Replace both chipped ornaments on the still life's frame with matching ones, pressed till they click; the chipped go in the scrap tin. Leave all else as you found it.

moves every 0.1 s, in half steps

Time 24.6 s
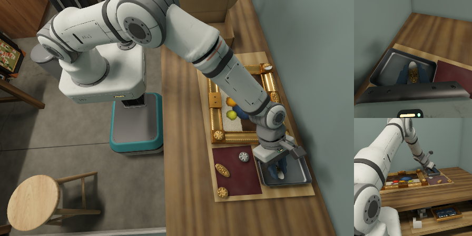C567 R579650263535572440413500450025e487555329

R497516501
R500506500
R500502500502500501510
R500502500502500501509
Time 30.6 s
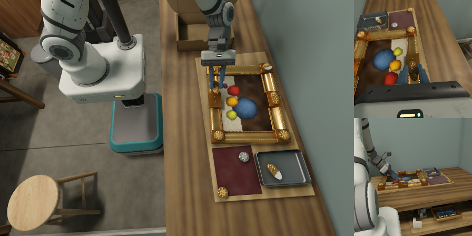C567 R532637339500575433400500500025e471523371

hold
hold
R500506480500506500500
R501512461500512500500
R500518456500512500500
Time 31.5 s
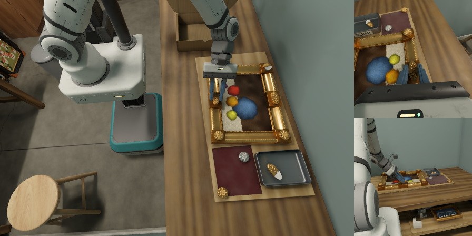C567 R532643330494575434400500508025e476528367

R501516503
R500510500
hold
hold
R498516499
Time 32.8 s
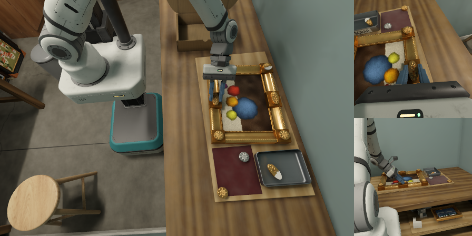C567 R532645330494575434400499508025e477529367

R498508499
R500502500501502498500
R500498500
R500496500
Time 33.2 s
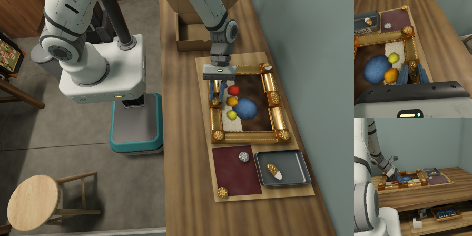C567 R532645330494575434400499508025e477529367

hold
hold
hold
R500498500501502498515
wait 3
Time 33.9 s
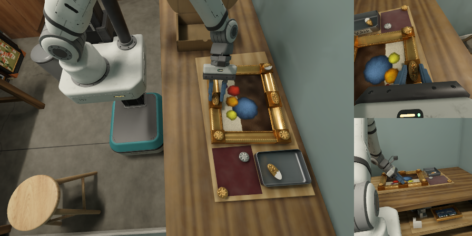C567 R532644330495575434400500508037e477528367

hold
hold
hold
hold
R505480504499498502500
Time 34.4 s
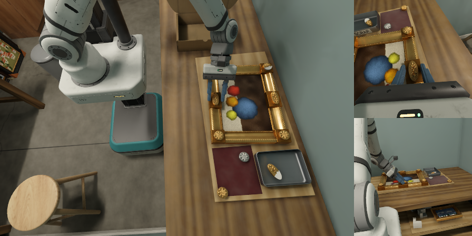C567 R532644330494575434400500508040e477528367

R513460510497496501510
R537452526496488500500
R562456542494478499500
R580472555492472498500
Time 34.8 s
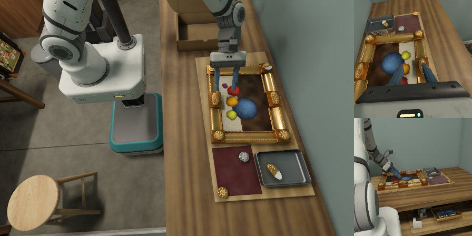C567 R542635337502573431400500497050e475526370

R585488559489472499500
R589496559489470499500
R591500560490468498500
R589500561491468496500
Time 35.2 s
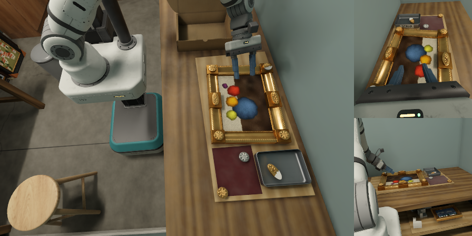C567 R559634348517568428403500477050e480533378

R588500563493470497500
R590502562493472497500
R587504560493474497500
R575510552495480497500
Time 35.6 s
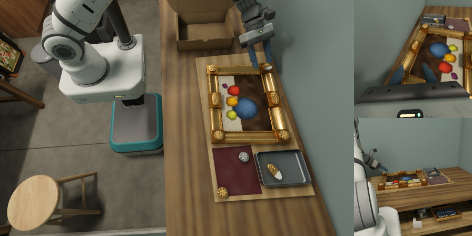C567 R580635363534563430410499456050e486543385

R560512541497486497500
R541512526499492497500
R524508515
R510504507
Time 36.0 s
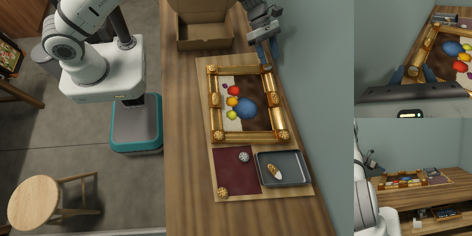C567 R588637368538562431412500452050e490550388

hold
hold
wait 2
R503510493500500500492
R509518486
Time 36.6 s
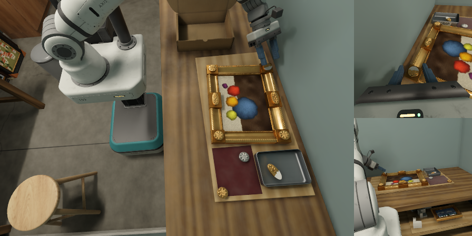C567 R589638367538562431412500452047e490551388

R509528486
R505530489
R501526494
R501520498
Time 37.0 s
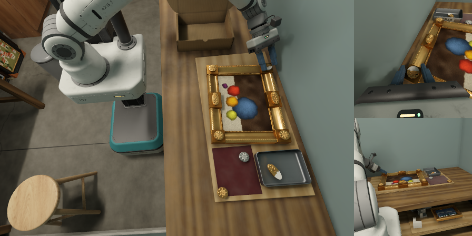C567 R590644366538562431412500452042e493555387

R500512500
R500506500500500500460
R500506500500500500460
R500506500500500500460
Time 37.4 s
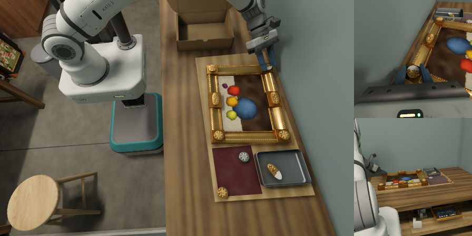C567 R590645366538561431412500452037e493556387

R500506500500500500463
hold
hold
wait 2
R500506500509500504500
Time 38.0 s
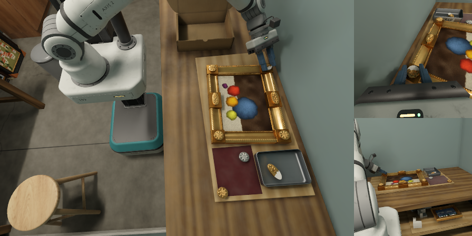C567 R590645366538561431412500452032e493556387

R501506498518500508500
R501506498518500508500
R501502498510500507500
R500496500505500504500
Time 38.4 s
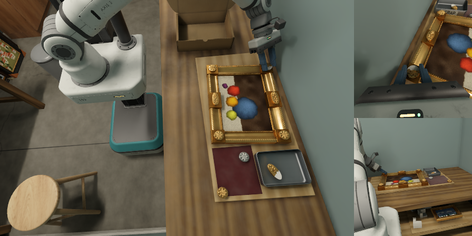C567 R590645366534570437412500452032e493554385

R500490500
R499480497
R499476497
R500484500
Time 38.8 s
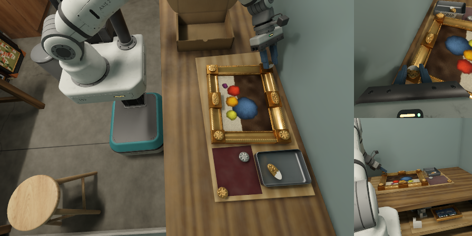C567 R590641365534570438412500452032e492552384

hold
hold
hold
R499478493502496496500
R500458480501492494500
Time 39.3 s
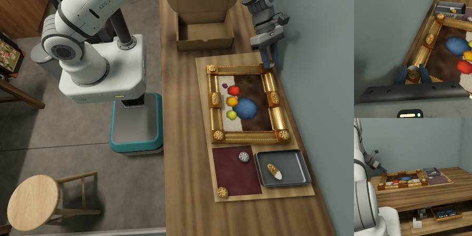C567 R590641365534570438413500451032e491550384

R500450452498482495500
R502458424495472496500
R504474405495466496500
R502488400497464497500
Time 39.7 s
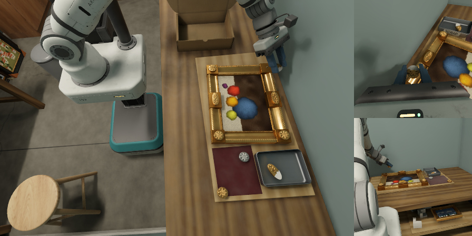C567 R590631353547568443422502438032e485539374

R503498398501464498500
R501500397501464498500
R501498397501466498500
R501500399503466499500
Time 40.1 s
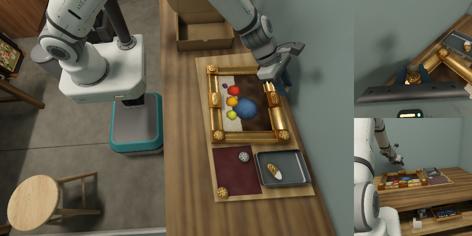C567 R591630328563567460444504418032e481534358

R503500398502466501500
R503498398502466501500
R503498398502466501500
R503498398500466500500
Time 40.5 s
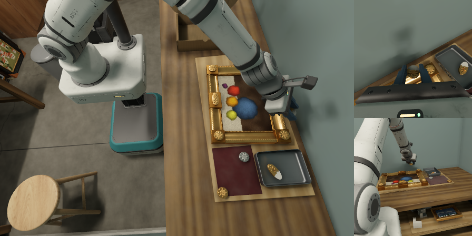C567 R592630306571567479467505406032e479535341

R503500398499466502500
R503504398497466503500
R501514399494468504500
R502524402494472504500
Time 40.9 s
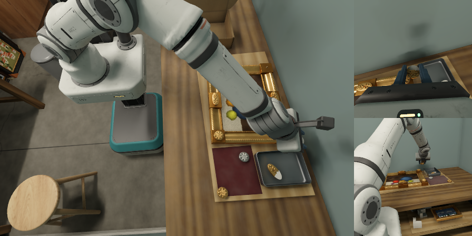C567 R592632284572569495491502400032e479545325

R503536418496482505500
R503542437497492503500
R502534461
R500522480
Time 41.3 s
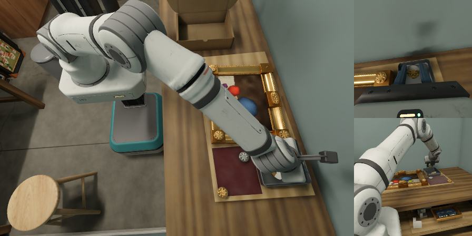C567 R593639270571571500500500400032e481557315

R499510493
hold
hold
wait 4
R502498501
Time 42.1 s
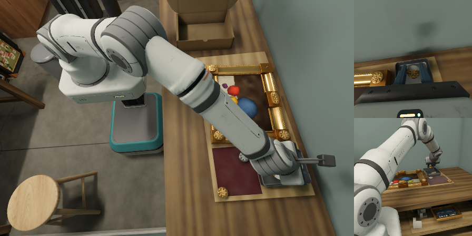C567 R593641269571570500500500400032e481558314

hold
hold
hold
R500516500
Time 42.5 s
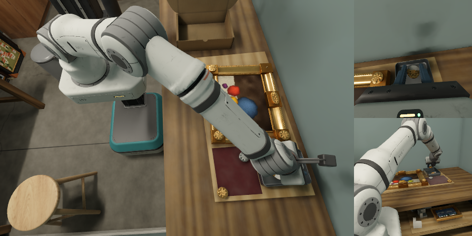C567 R593641269571570500500500400032e481559314

R500532500
R502542501
R502540501
R502528501
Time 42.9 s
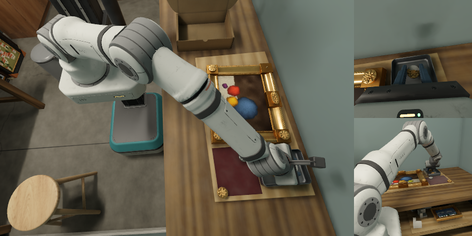C567 R594650269571570500500500400032e483563313

R500516500
R500506500
R499504502499500502510
R499502502
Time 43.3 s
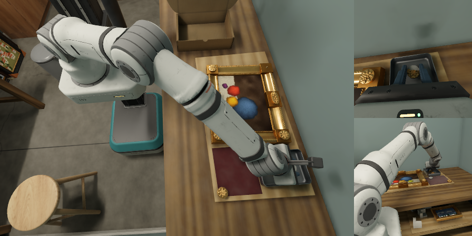C567 R594651269571570500500500400032e483564313

hold
hold
R500500500
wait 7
R498502499
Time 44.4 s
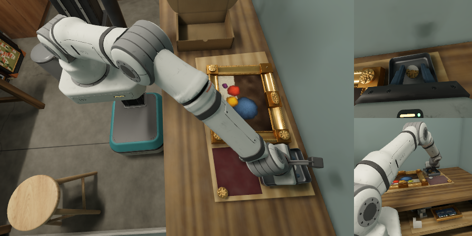C567 R594651269571571500500500400042e483564313

hold
hold
hold
R498476499500502500500
R491450496500502500508
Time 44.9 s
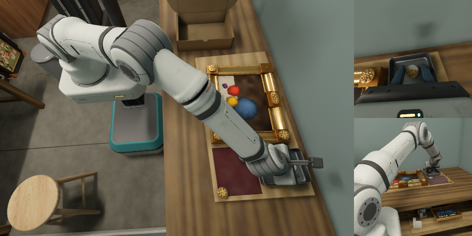C567 R593649269571571499499500400042e483563313

R469428490501506498500
R446428484501512498500
R421444475500518496500
R403470471498520495500
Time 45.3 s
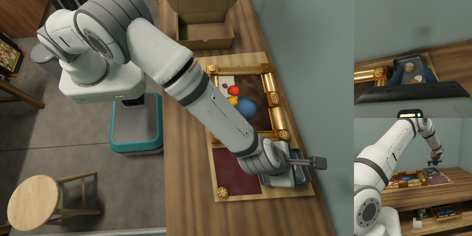C567 R582635265572569493491500400050e475547315

R396490467500522496500
R394498466500522496500
R394500466498522495500
R394502466498524495500
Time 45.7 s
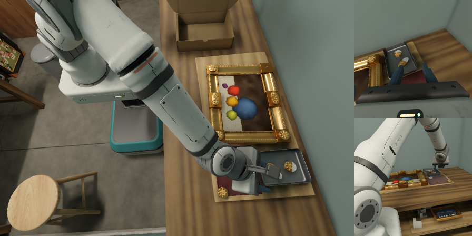C567 R559634258573566481474500403050e463534315

R394510466499522497500
R398520468499518497500
R414530471499514497500
R433536478499510497500
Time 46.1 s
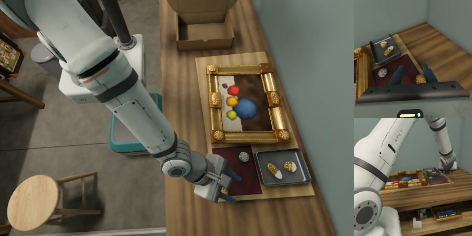C567 R538638251571564470461500408050e455529312

R458532487
R477522494
R492510498
R498504499
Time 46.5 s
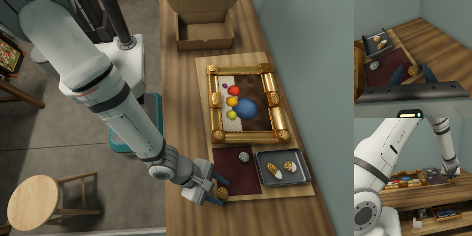C567 R532643249571563469459501409050e453531309

hold
hold
hold
R508514497500500500497
R515528496
